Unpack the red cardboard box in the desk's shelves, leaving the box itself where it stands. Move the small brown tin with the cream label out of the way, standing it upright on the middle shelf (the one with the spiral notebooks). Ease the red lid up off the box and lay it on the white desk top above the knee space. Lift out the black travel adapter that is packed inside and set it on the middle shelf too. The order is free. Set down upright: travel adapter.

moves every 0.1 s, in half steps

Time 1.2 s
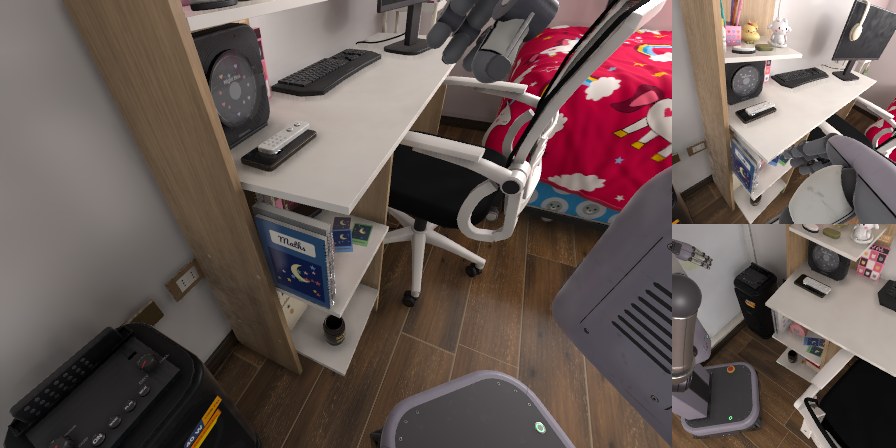C542 R516506293445583495512513598081t513490603i518589604m503590605r489590602e586476327

hold
R498500502
R494502514502498500500
R487506534506496502500e516498508
R480510559510494502500e530496513
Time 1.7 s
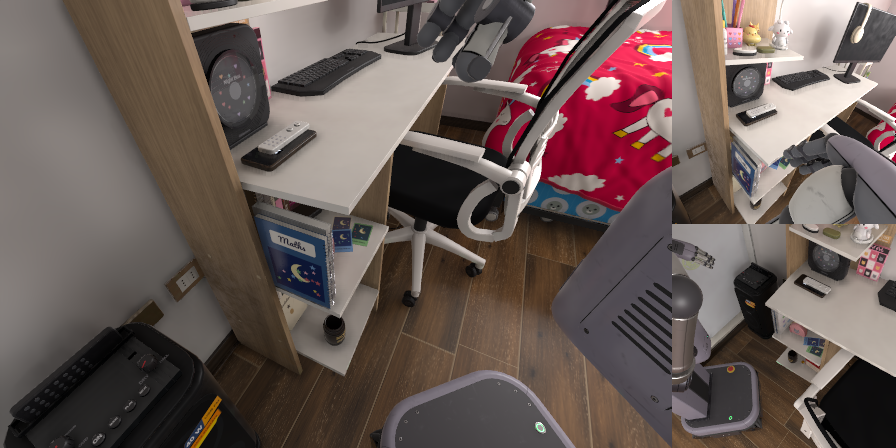C542 R514507296444583496510511599081t513490603i518589604m503590605r489590602e587477328

R475514587514492502500e544496517
R475518617516490500500e555498524
R478526645520488497500e565500530
R491534668522484495500e577502532
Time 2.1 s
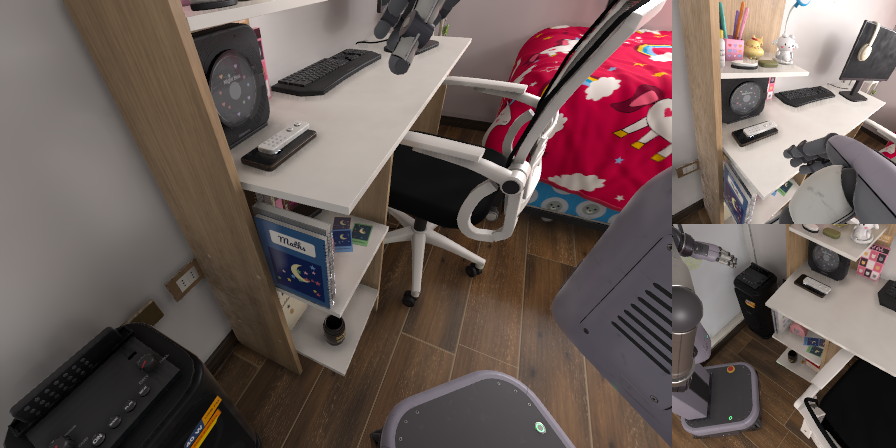C542 R510511316445583501504502600081t513490603i518589604m503590605r489590602e595476332

R509544684522482491500e587508535
R530556693522478487500e595514535
R552570694521476483500e601520533
R571584682517472480500e603526529
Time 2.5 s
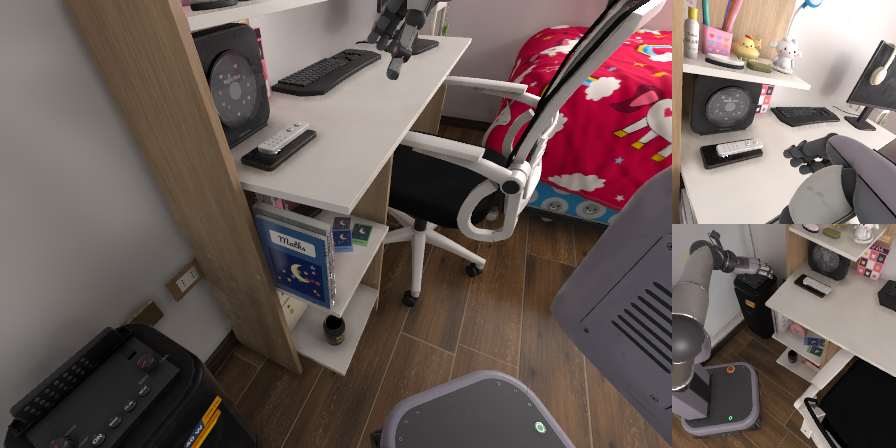C542 R515520348451587505491490599081t513490603i518589604m503590605r489590602e610478338

R587596661511470480500e601532525
R594602633507470480500e597536521
R595604601502470484500e590538517
R588600571500470486500e580538510
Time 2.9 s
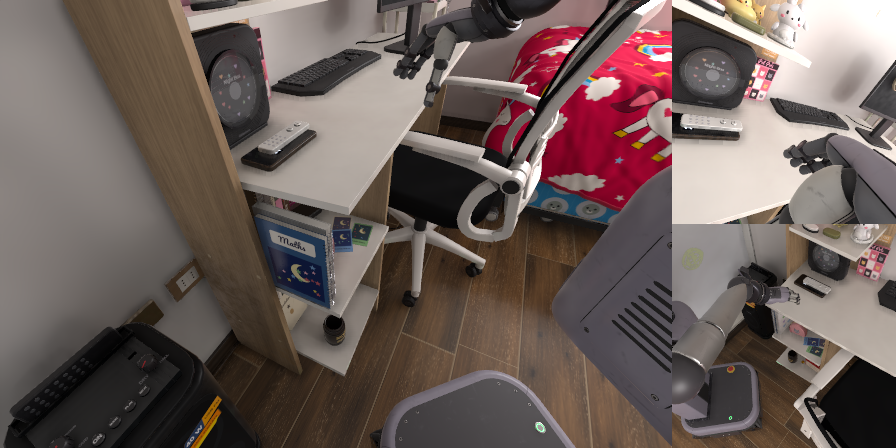C542 R530538371460591500472488595081t513490603i518589604m503590605r489590602e627484342

R577590546498472490500e568536506
R561574528498478494500e554532504
R544556515498484498500e540524503
R526534505498490498500
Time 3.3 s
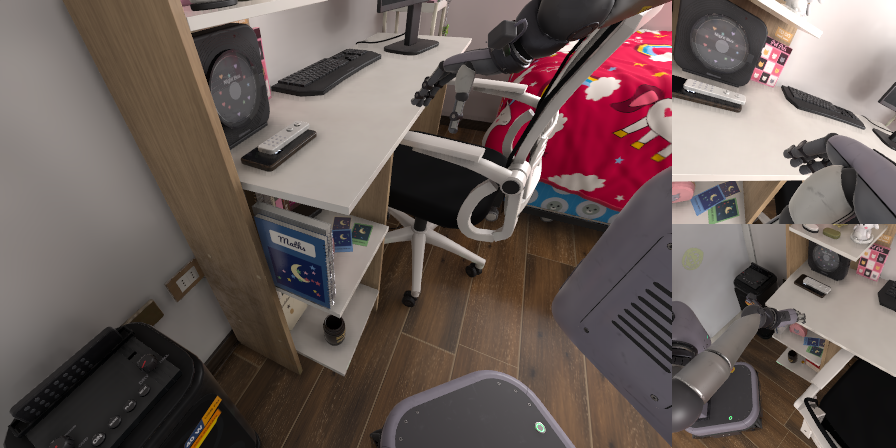C542 R540550376463593494460490591081t513490603i518589604m503590605r489590602e637490343

R512516500
hold
hold
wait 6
R498502498
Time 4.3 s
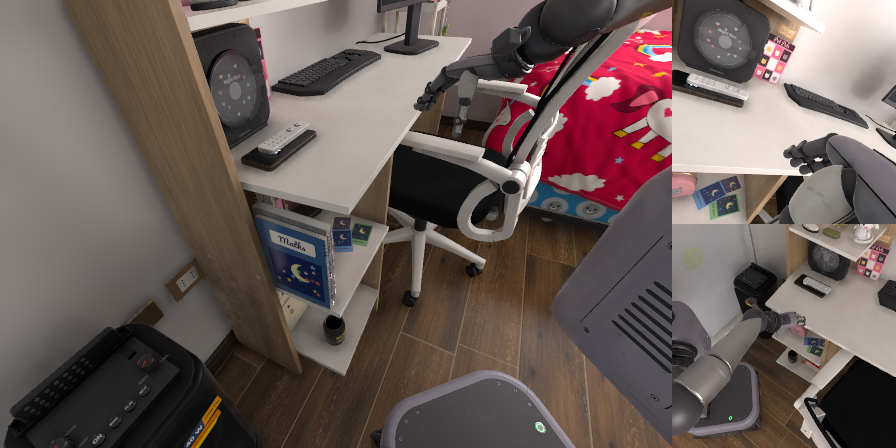C542 R542551376464593493459491591081t513490603i518589604m503590605r489590602e638490343

R498510498e498510500
R498518498e500518500
R498528500e500530498
R498534500e500538498
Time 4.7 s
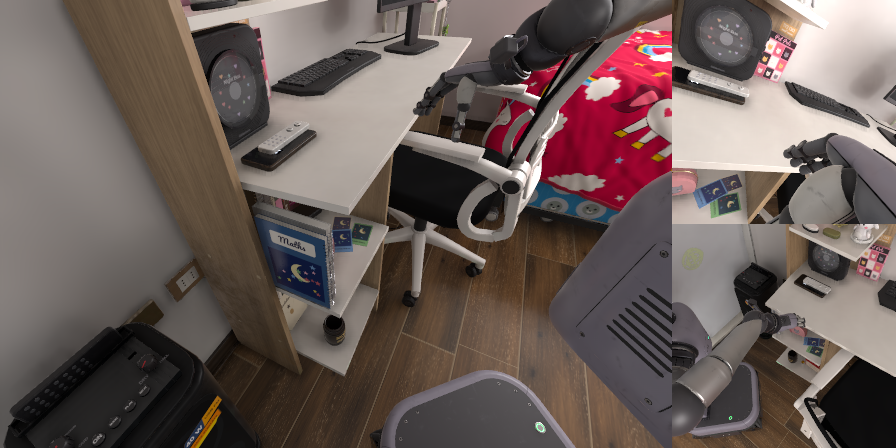C542 R541554375464593493458491590081t513490603i518589604m503590605r489590602e638493344

R498542500e500546498
R498550498e500552500
R498558498e500556502
R498566498e498558504
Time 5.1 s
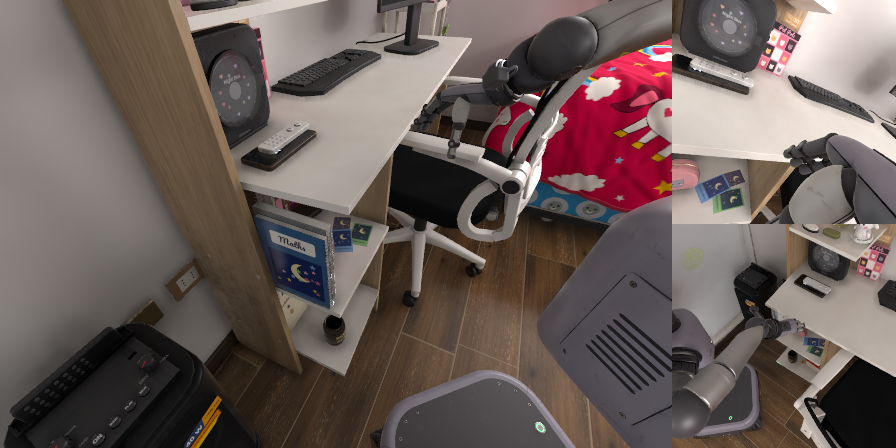C542 R541562375464593493459491590081t513490603i518589604m503590605r489590602e638501343

R498568500e498558504
R498562500e498556502
R498558500e500556502
R500554498e500554500
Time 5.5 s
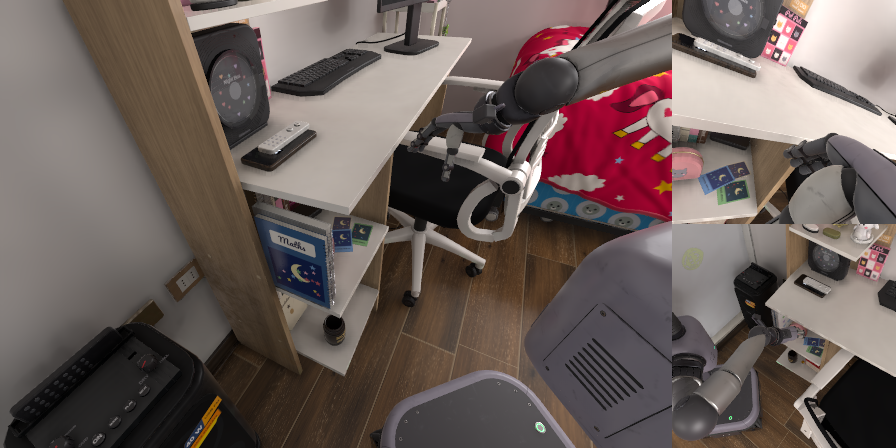C542 R541573375464593493459491591081t513490603i518589604m503590605r489590602e638511344

R500552498e502554500
R500552498e500552500
R498550500e500552500
R498550500e500552498
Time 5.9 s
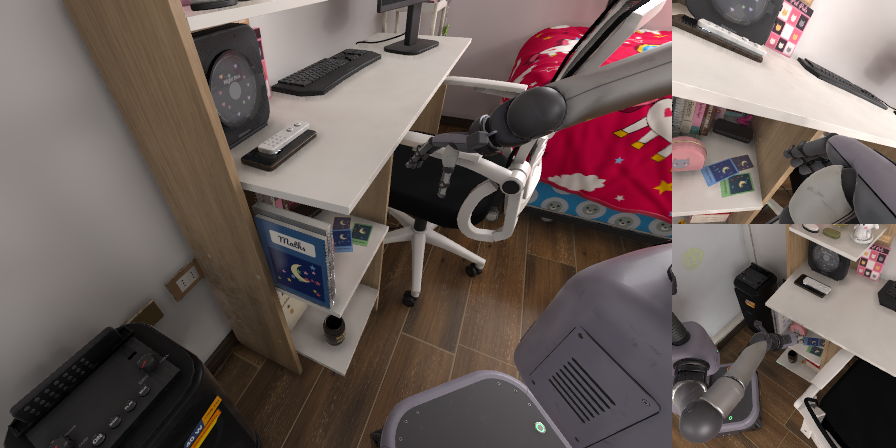C542 R541582375464593493459491590081t513490603i518589604m503590605r489590602e638520344

R498552500e500554498
R498554500e500556500
R498554500e500556500
R498556498e500556500
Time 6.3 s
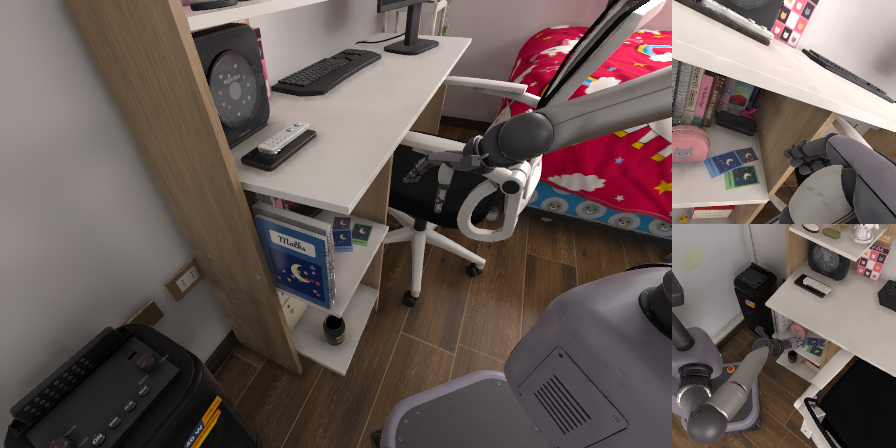C542 R541591376464593493459491591081t513490603i518589604m503590605r489590602e638529344

R500554498e502556500
R500552498e502554500
R500550500e502552500
R498550500e500550500
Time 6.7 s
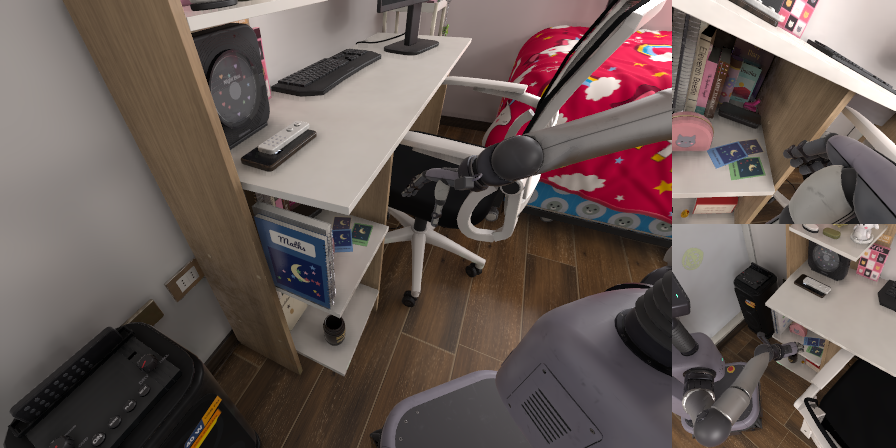C542 R541600375464593493459491590081t513490603i518589604m503590605r489590602e638538344

R498550500e500550500
R498550500e500550500
R498552500e500552500
R500552498e500554498
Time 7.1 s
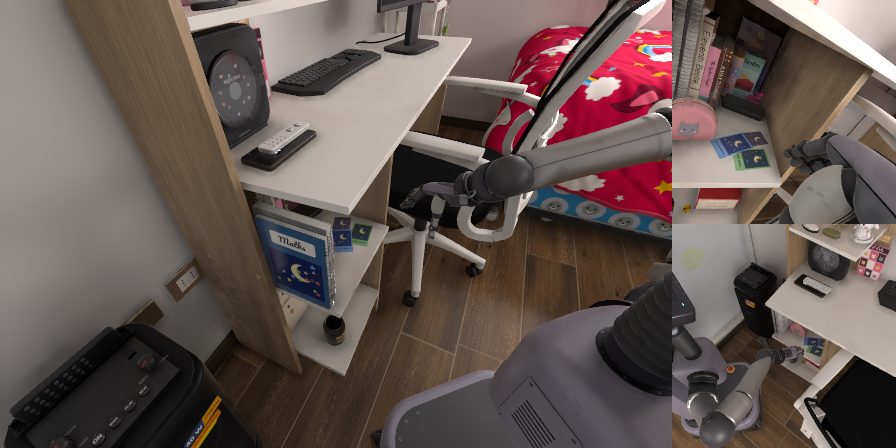C542 R541609375464593493459491591081t513490603i518589604m503590605r489590602e638547344

R500554498e500556498
R500554498e502556498
R498556500e500556500
R498558500e500556502
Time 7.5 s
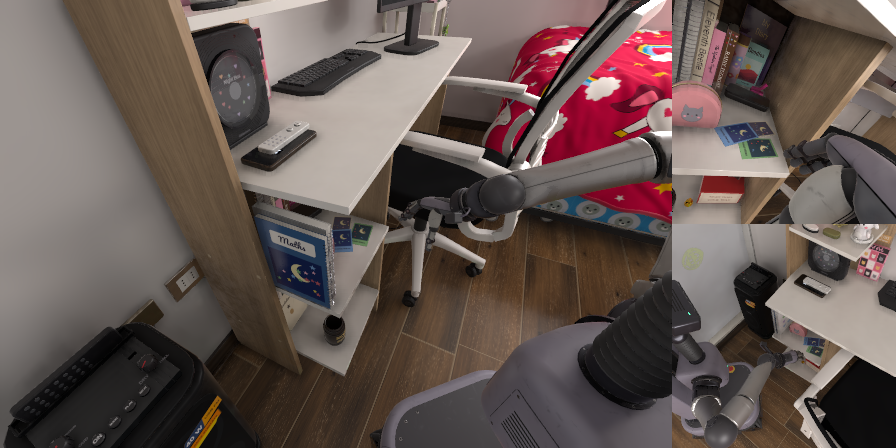C542 R541618375464593493459491591081t513490603i518589604m503590605r489590602e638556344

R498556500e500556502
R500552500e500554500
R500552500e500554500
R500552500e500552500
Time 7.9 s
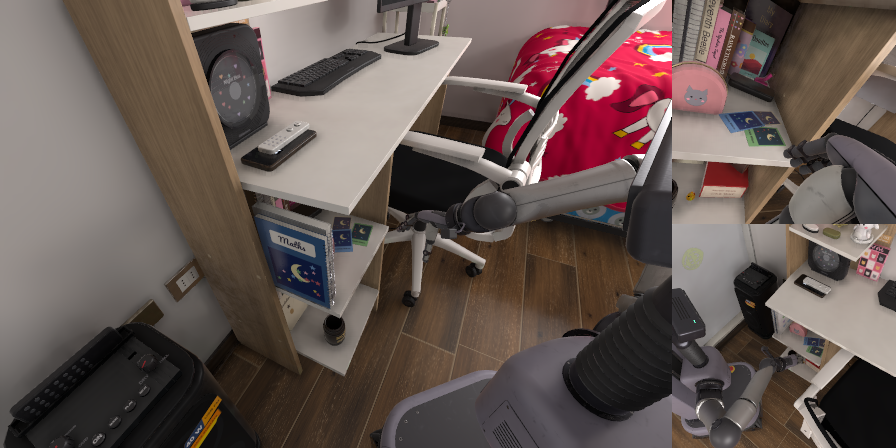C542 R541627375464593493459491591081t513490603i518589604m503590605r489590602e638565344

R498552498e500552500
R498550498e500552500
R498550498e500552500
R500552500e500552500
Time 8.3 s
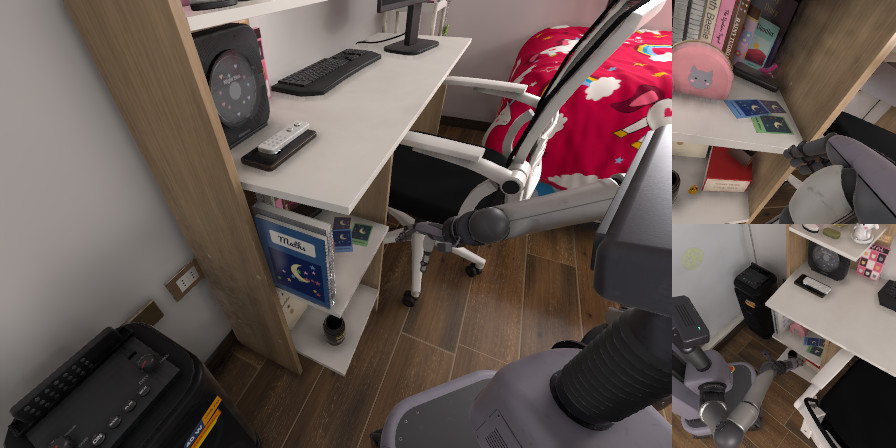C542 R541636375464593493459491590081t513490603i518589604m503590605r489590602e638574344

R500550500e500552498
R500544500e502552496
R498534500e502546494
R498524500e502534496
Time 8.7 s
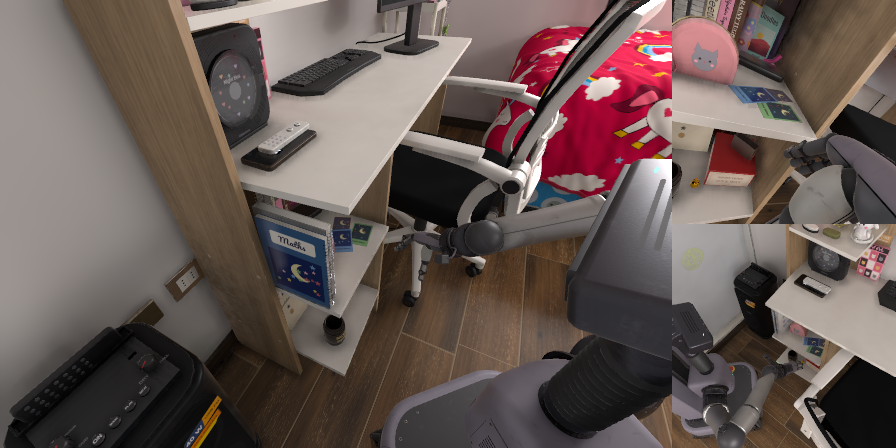C542 R541644375464593493458491590081t513490603i518589604m503590605r489590602e638583344

R498516500e502522498
Re500510500
hold
R500502498
hold
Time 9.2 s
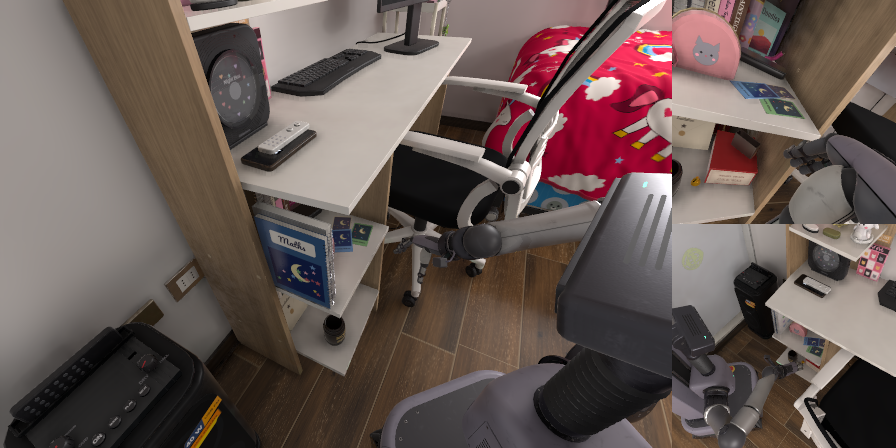C542 R541646375464593493459491591081t513490603i518589604m503590605r489590602e638585343

hold
hold
R492520514504492502500t500505501i500495501m500495500r500495500
R483540528506484506500t500512501i500488501m500488500r500488500
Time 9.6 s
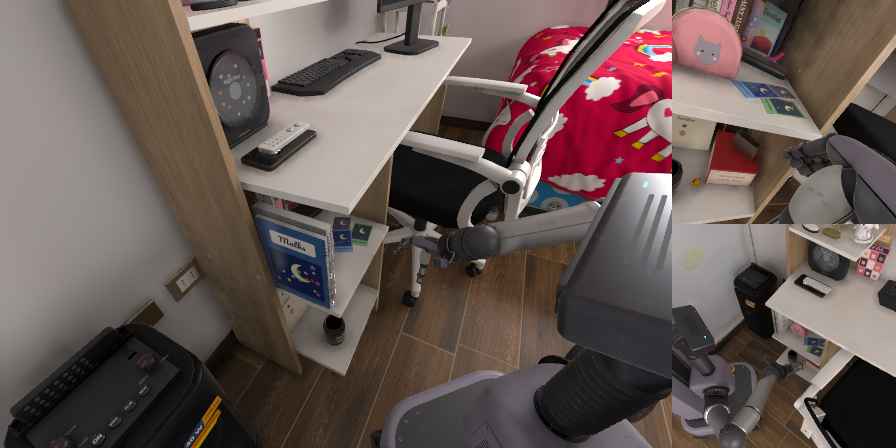C542 R541647376463593493457489590081t513492604i518586605m503587605r490587602e638586344

R471570545512474510500i500487501m500488500r500488500
R462590553516470516500t500512500i500489500m500488500r500489500
R452604559519470523500t500503500i500499500m500499500r500494500e493626594
R444608560523476529500t501517500i500492500m500495500r500494500e497662594
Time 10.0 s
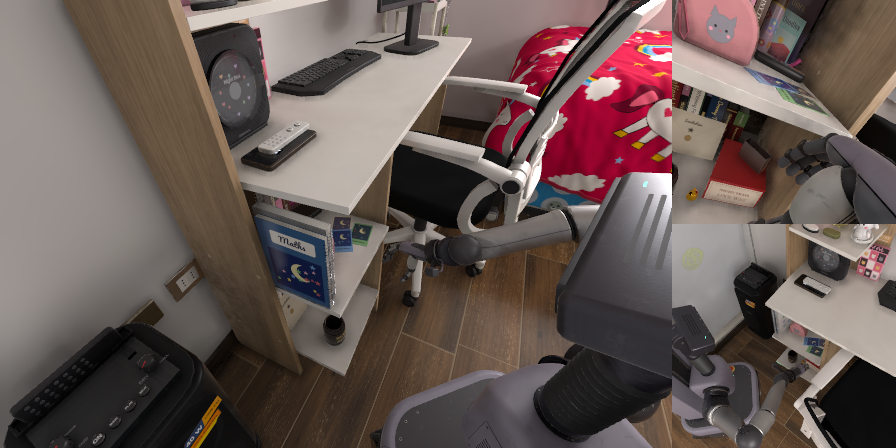C542 R534662385455589494444477580059t513504605i518575606m503576605r490574602e635597355

R436604560525484535500t500505500i500496500m500495500r500495500e492682582
R428600558525496539500m500495500r500497500
R420592554521508541500t500504500i500497500
R412582551517518541500t500498500i500500499m500498500
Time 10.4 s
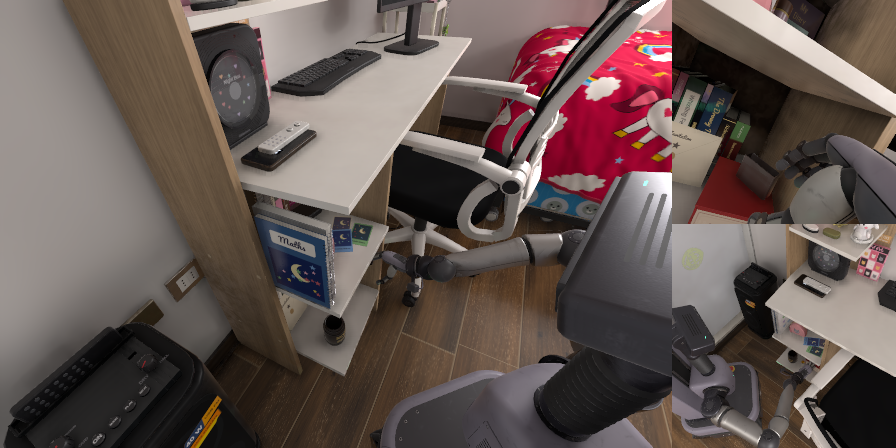C542 R521678395438578503449456574045t513512605i518569606m503571605r490570602e632627367

R404566553511528534500
R394550555503536528500i500501500m500499500
R390532559494542514500
R392516561486542500500e360518506
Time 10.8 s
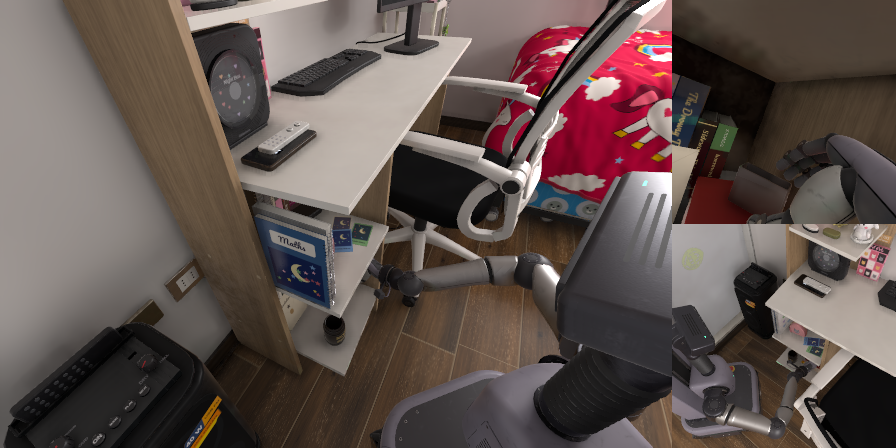C542 R503687404430570517470450581048t513509605i518570605m503570605r490570602e616648369

R404500559480536485500e360478504
R418492554477530477500
R439488544479522477500
R457488533483514481500
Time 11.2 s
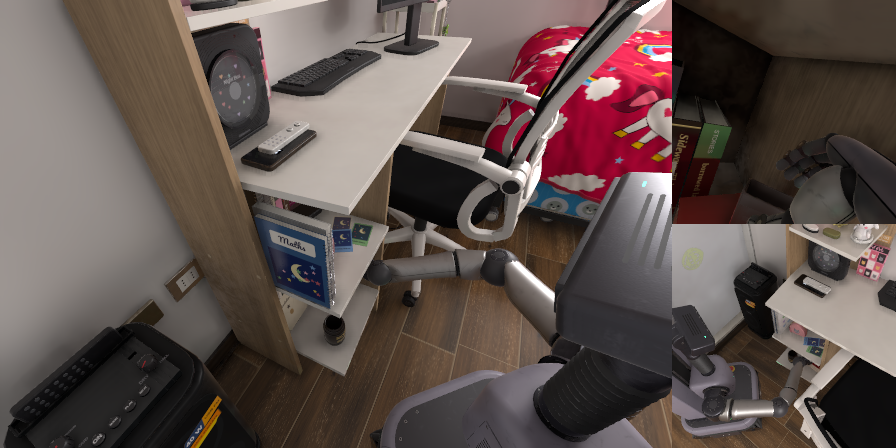C542 R490687413442579518479464591048t513509605i518569605m503570605r490570602e594643369

R475490519
hold
hold
hold
R500498500500502500500
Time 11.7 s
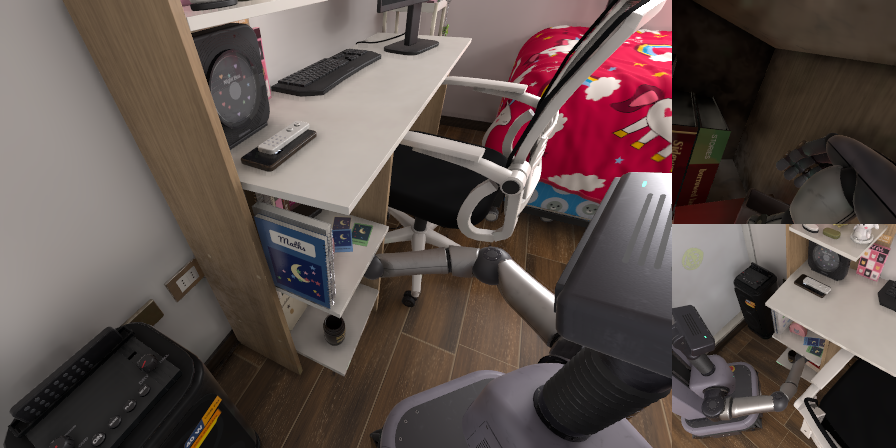C542 R488686415445582517480467592048t513509605i518569605m503570605r490570602e588640368

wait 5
R502498500
hold
hold
hold
R502508506
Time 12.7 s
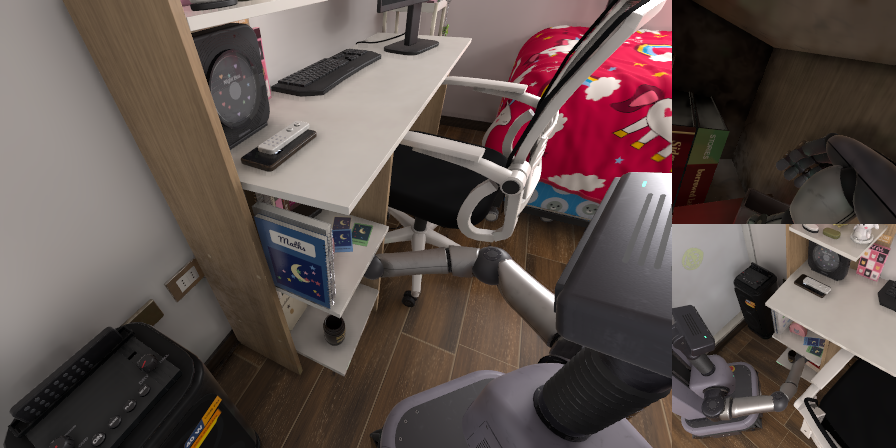C542 R488686415445582517480468593048t513509605i518569605m503570605r490570602e588640368

R502516512
R502524514
R500526510
R500526506
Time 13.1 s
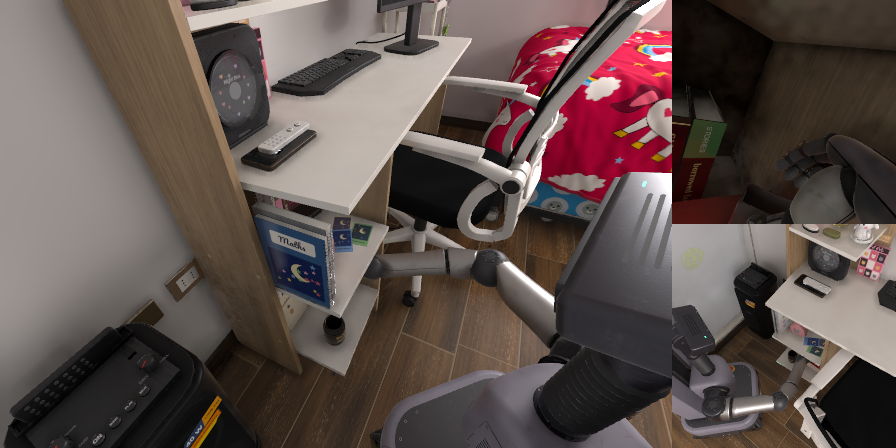C542 R489689417445582517480468593048t513509605i518569605m503570605r490570602e588642368

R500526500
R500524500
R500522498
R500516500
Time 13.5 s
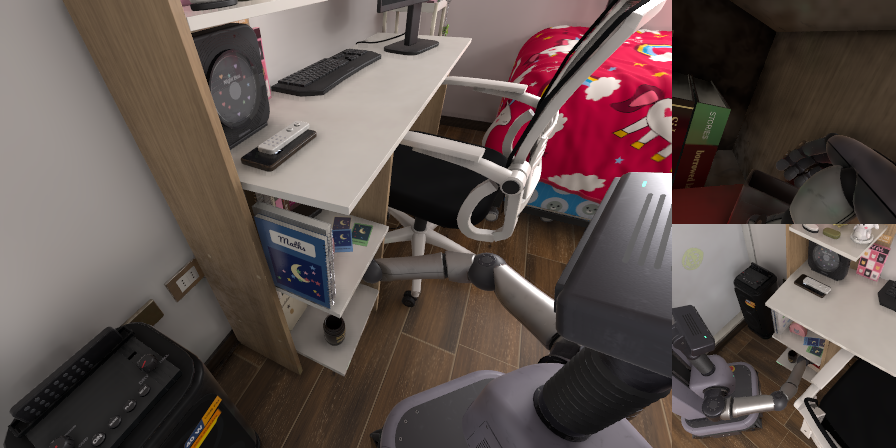C542 R489694417445582517480468593048t513509605i518569605m503570605r490570602e587644367

hold
hold
hold
hold
Rt500505500i500495500m500495500r500495500
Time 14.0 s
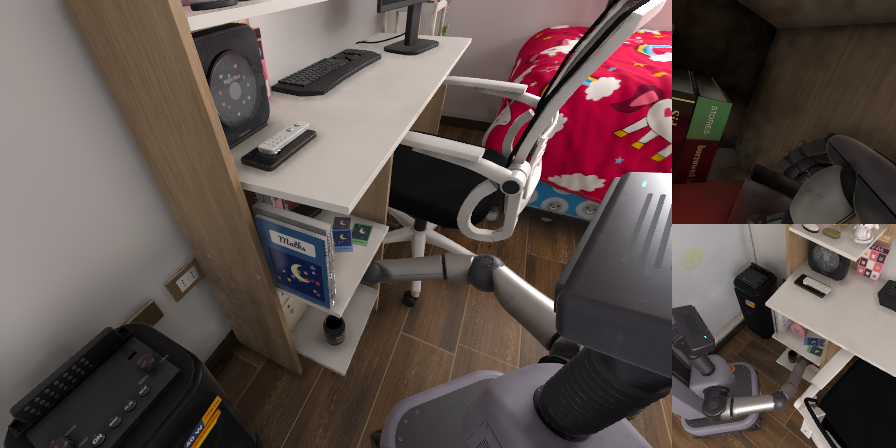C542 R489695417445582517480468593048t513509605i518569605m503570605r490570602e586645367

hold
Rt500505500i500495500m500495500r500495500
Rt500504500i500495500m500495500r500495500
Rt500504500i500495500m500495500r500495500
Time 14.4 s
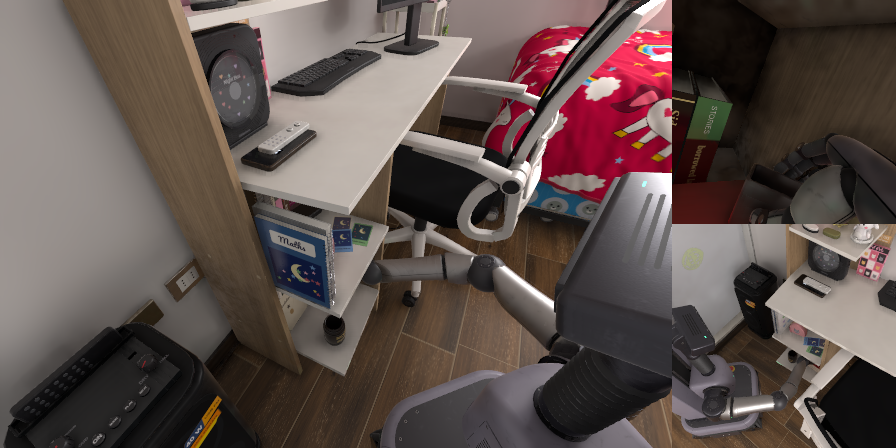C542 R489695417445582517480468593035t513515605i518562605m503563605r490564602e586645367

Rt500504500i500495500m500495500r500495500
Rt500504500i500494500m500495500r500495500
Rt500505500i500494500m500495500r500495500
Rt499500500i500499500m500495500r500495500
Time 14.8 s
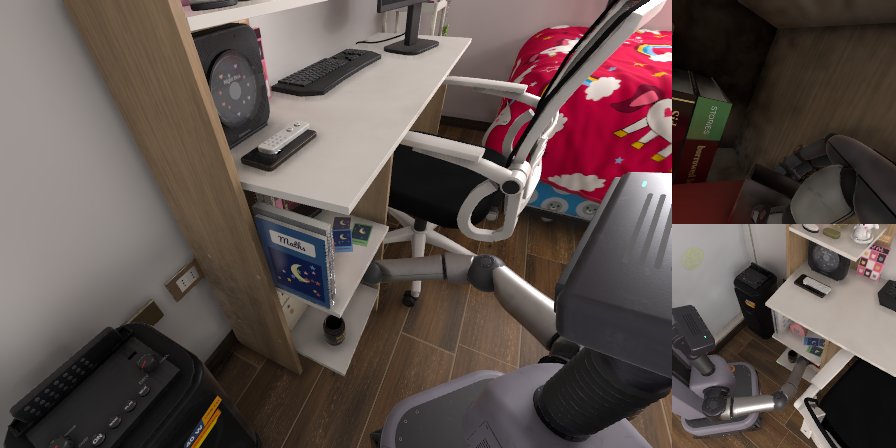C542 R489695417445582517480468593028t513517605i518557606m503557606r490558602e586645367

Rt500502499i500498499m500499499r500493500
Rt500509498i500495499m500499499r500499500
Rt501515497i500493498m500498499r500499499
Rt501517496i500492498m500497499r500498499
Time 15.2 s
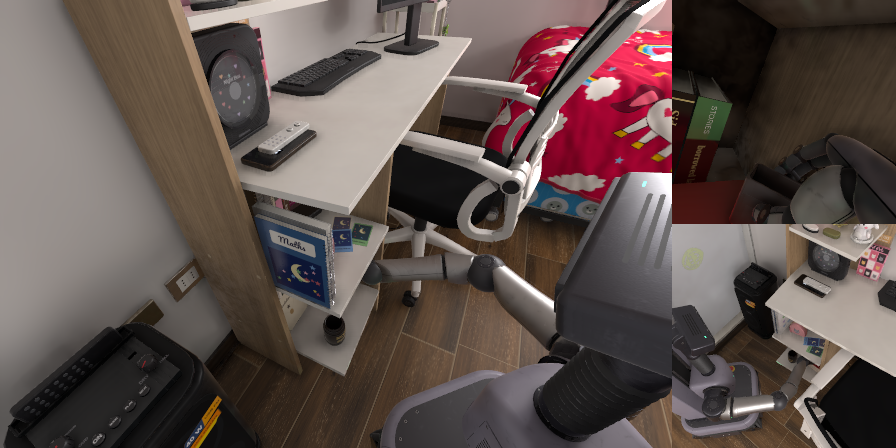C542 R489695417445582517480468593026t513519604i518557605m503556605r489556602e586645367

Rm500496499r500498499
R500492494i500491498
R503480482t500515497
R505470474
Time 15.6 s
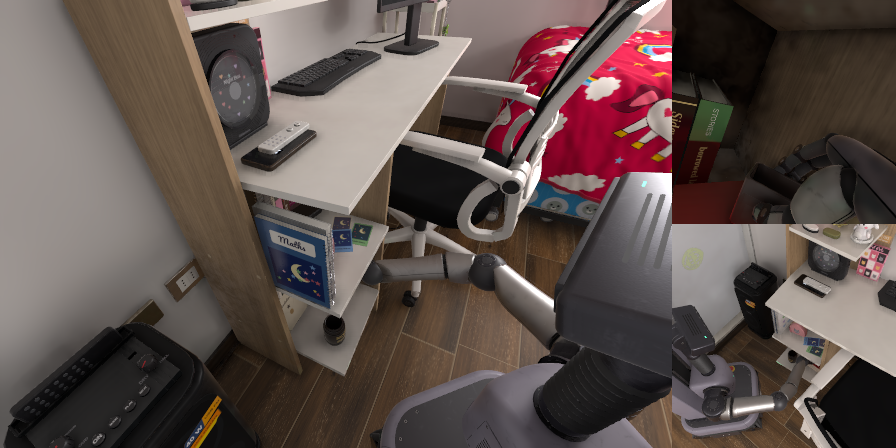C542 R489694416445582517480468593025t513519605i518556605m503556605r489556602e587645367

R507466470
R507472476
hold
hold
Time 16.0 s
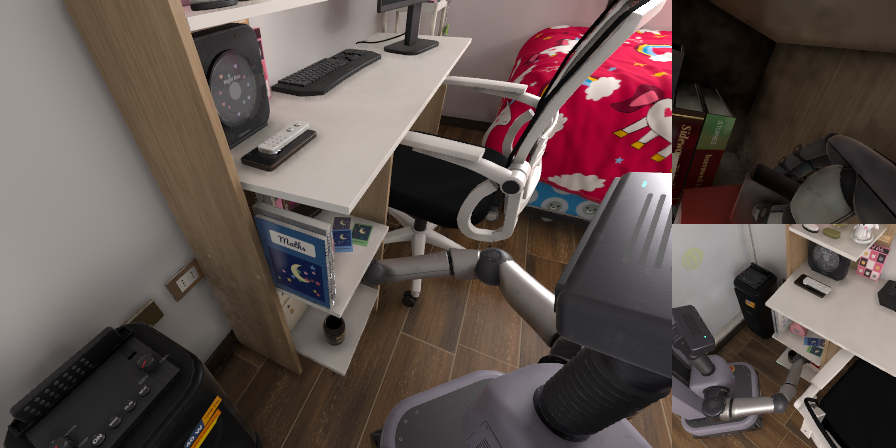C542 R490690412445582517480467592025t513519605i518556605m503556605r489556602e590641368

hold
hold
R511492476e518502505
R521486453500498498500e538498507
R536476419502496498500
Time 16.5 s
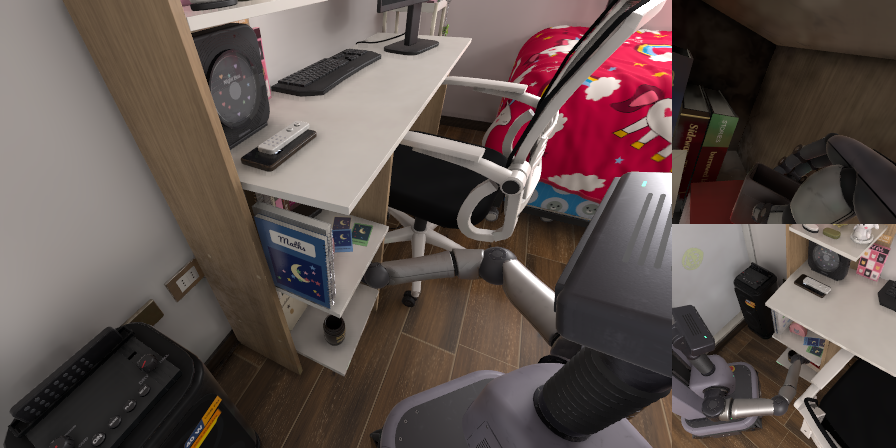C542 R492688408445582517480468592025t513519605i518556605m503556605r489556602e592641369

R545470399
R551464385502494498500
R554462380500494496500e552476508
R554460378500494492500e544476505
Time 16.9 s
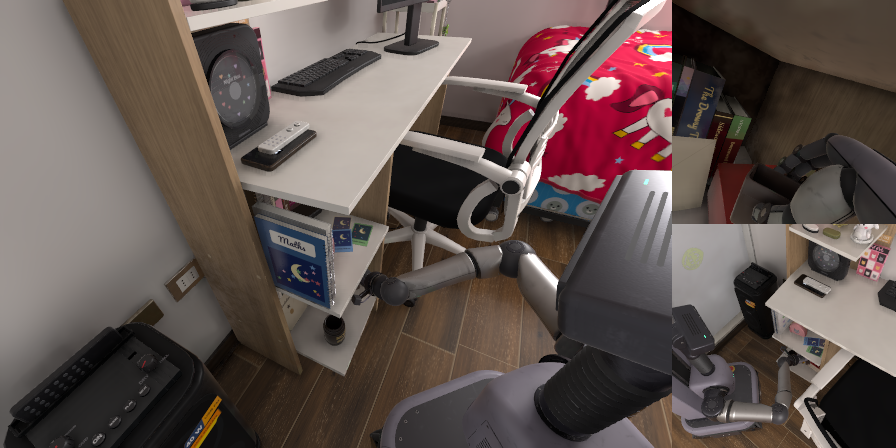C542 R501683389446583516477467591025t513519605i518556605m503556605r489556602e602638371

R554458376500492492500
R552450379500490490500
R549444381498488488500
R545434387496484486500e516448498
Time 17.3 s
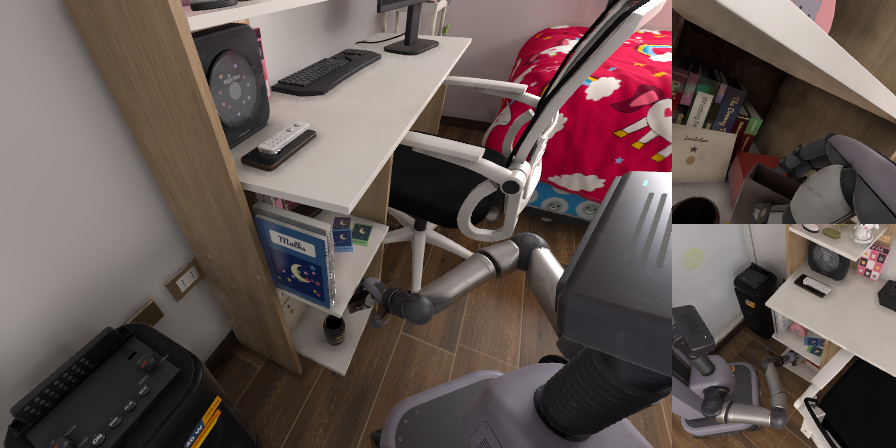C542 R510674369450585513470468590025t513519605i518556605m503556605r489556602e607632371

R541424393492478486500e522444497
R533408407490470486500e530438493
R522396421488464486500
R512384438486458490500
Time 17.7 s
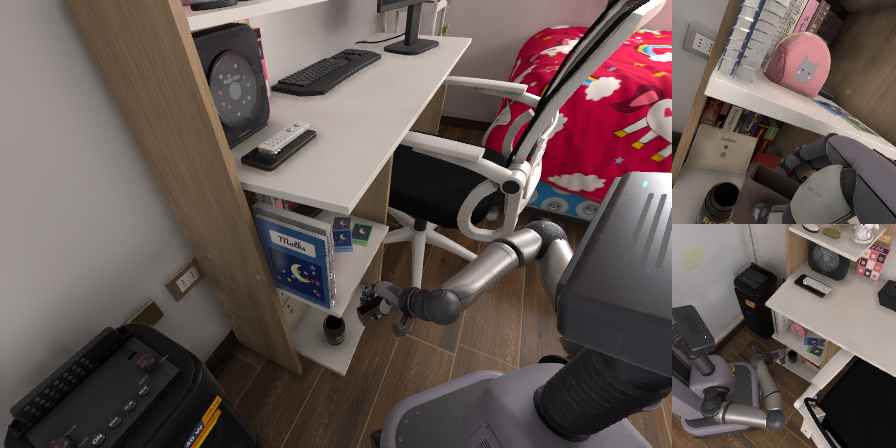C542 R515660354455590501453476585025t513519605i518556605m503556605r489556602e612622370

R503376452486454494500e547436481
R497368470486454500500e547452483
R488368486490452506500e534468485
R478388515492454510500e524494495
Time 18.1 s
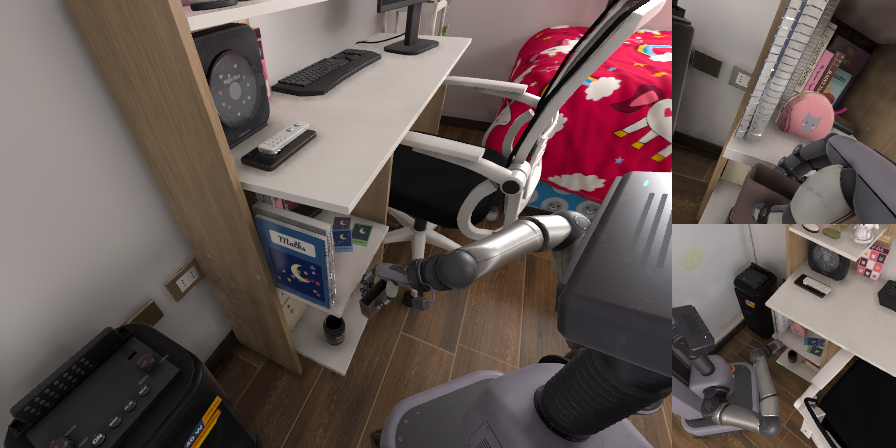C542 R515638348458589483432482571025t513519605i518556605m503556605r489556602e619613368

R465414545496454514500
R454448575498454516500
R447474591499454518500
R449498591500460516500
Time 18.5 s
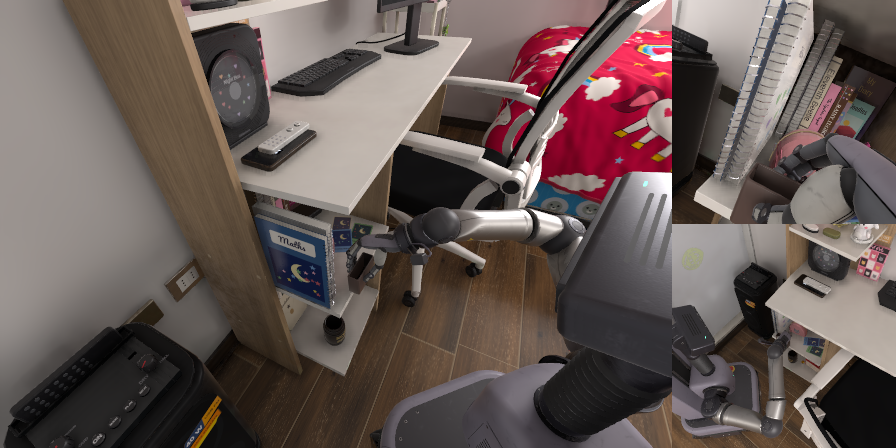C542 R507629360457585469417477551025t513519605i518556605m503556605r489556602e618617369

R456514581500468514500
R468528553502480508500
R481534527502490504500
R492526510
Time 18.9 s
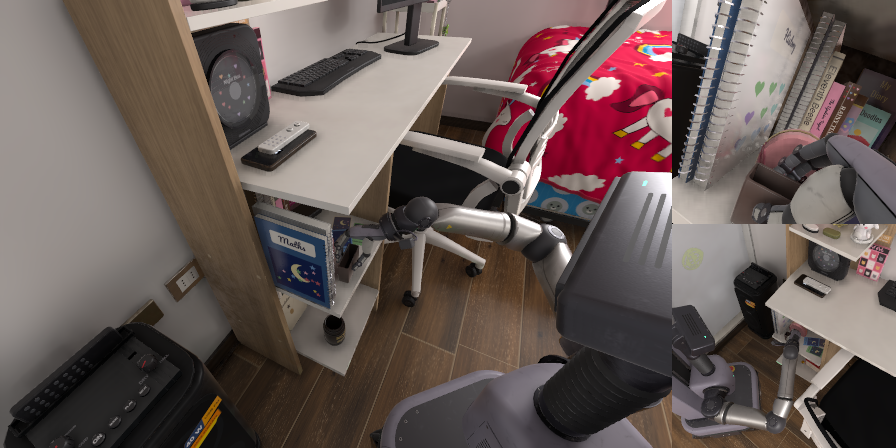C542 R502634368457583464413473541025t513519605i518556605m503556605r489556602e613625371

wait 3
Rt499508498i499496499m500498499r500499500
Rt500499500i500499500m500499500r500499500
Rt500498500i500501500m500502500r500502500
Rt500497500i500503500m500503500r500503500
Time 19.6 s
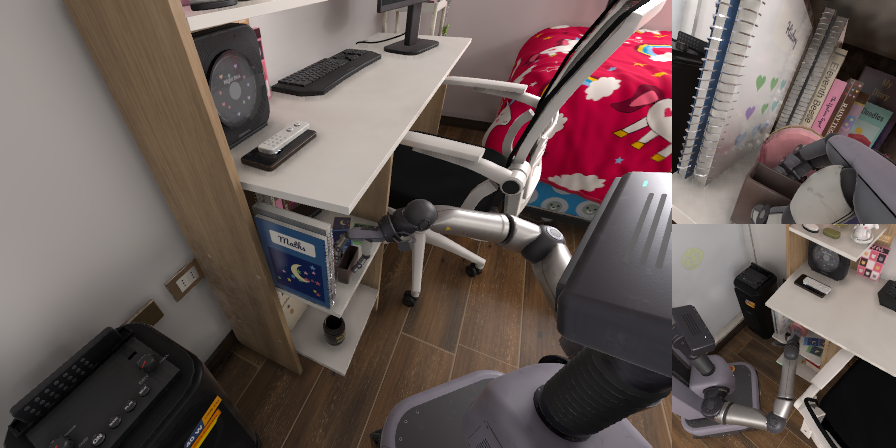C542 R502635368457583464413473541028t514517605i518557606m503557605r489557602e613626371

Rt500497500i500504500m500504500r500505500
Rt500494500i500509500m500508500r500509500
Ri500509500m500509500r500509500
Rt499496500i500506500
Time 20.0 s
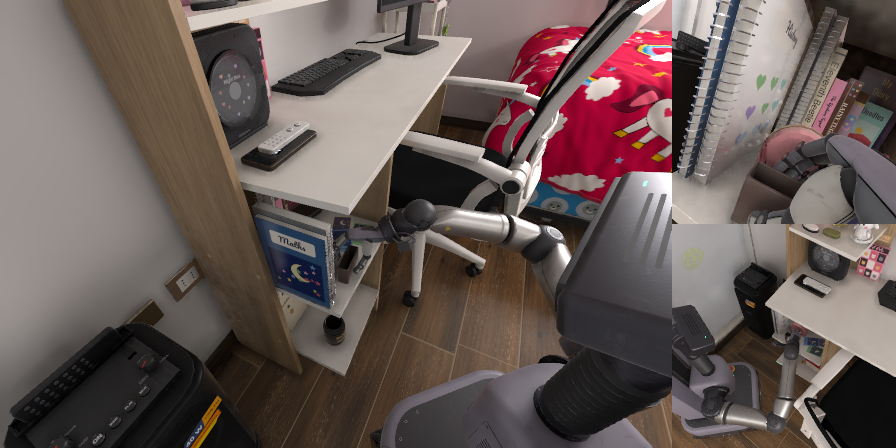C542 R502635368457583464413473541042t513511605i518567606m503566605r489566602e613626371

Rt499499500
hold
R500498498
R502498498
R504486496
R506468498
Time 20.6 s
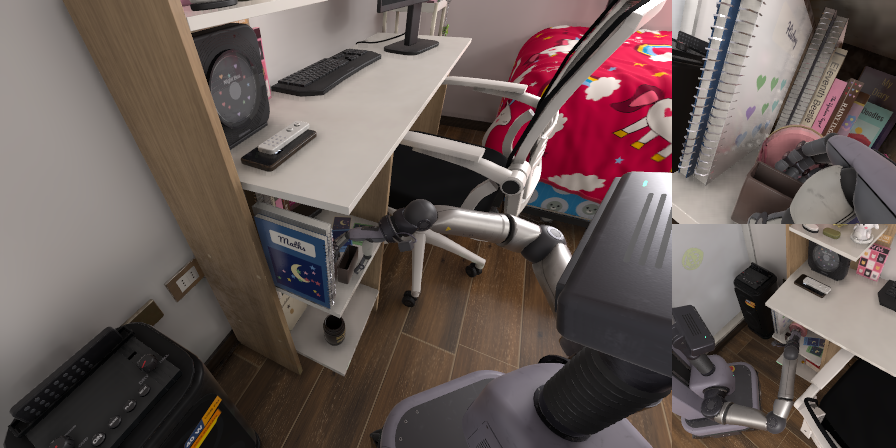C542 R502634368457583464413473541044t513511605i518567606m503568605r489568602e613626371

R515452482504504500500
R527444455512510500500
R542458423522520499500e549444483
R555484404528528497500e555440478
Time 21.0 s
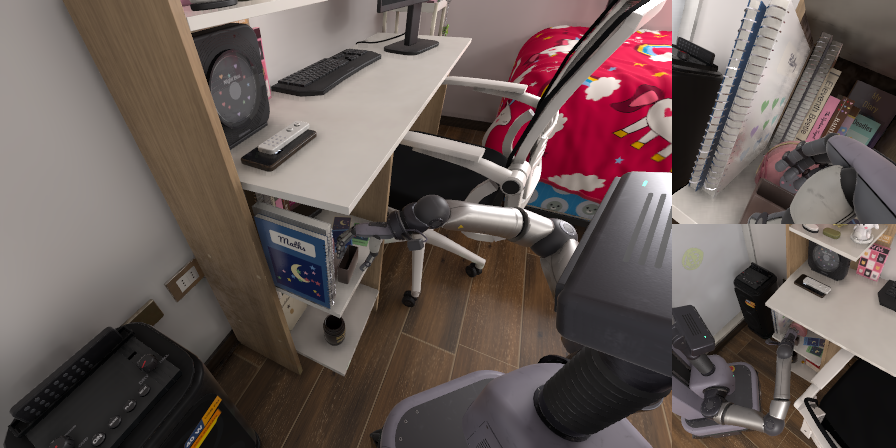C542 R506627363456585471415470544044t513511605i518567606m503568605r489568602e617619369

R559526408528534495500e549454479
R554568426524534493500e532476487
R545602457520534493500e516504498
R536620485516530492500e502528506
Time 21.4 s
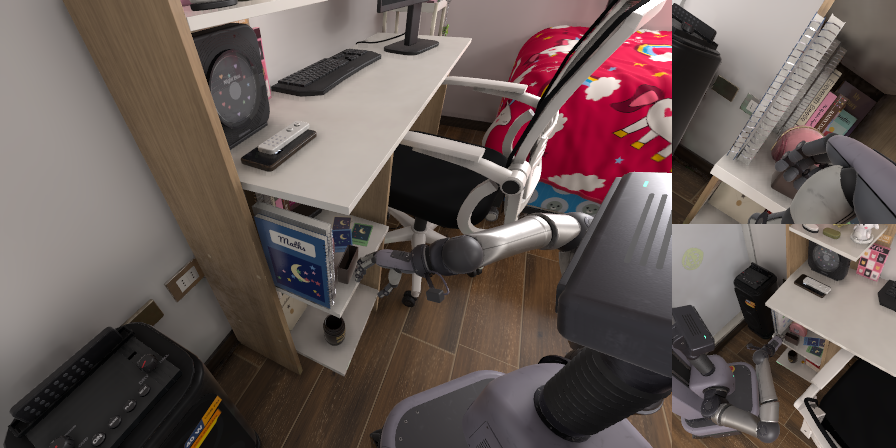C542 R516635351456589494424466555044t513511605i518567606m503568605r489568602e624614367

R528626513516528492500e494546512
R519628533518526495500e488558514
R511624546524524497500e486572516
R506620558528524501500
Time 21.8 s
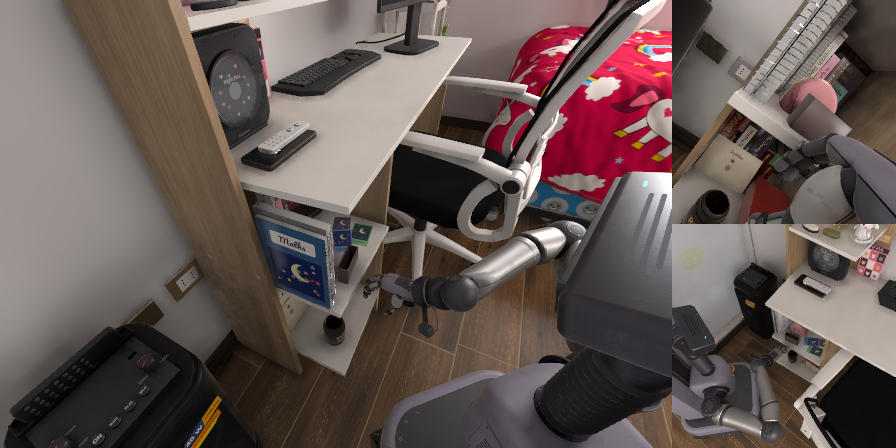C542 R520657355459590510432462563044t513511605i518567606m503568605r489568602e622623369

R502614568532522507500
R498610578536520511500
R494606584538512517500
R491606586535504521500e510590490
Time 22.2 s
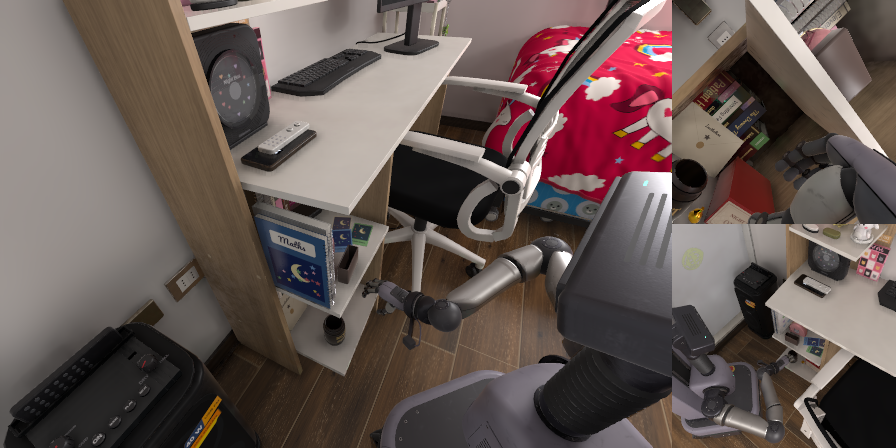C542 R519676369456584532442447561044t513511605i518567606m503568605r489568602e621637370

R493606588529494521500e518584485
R493606588522484517500e521572483
R495602590514476510500e519558483
R495596592508470502500
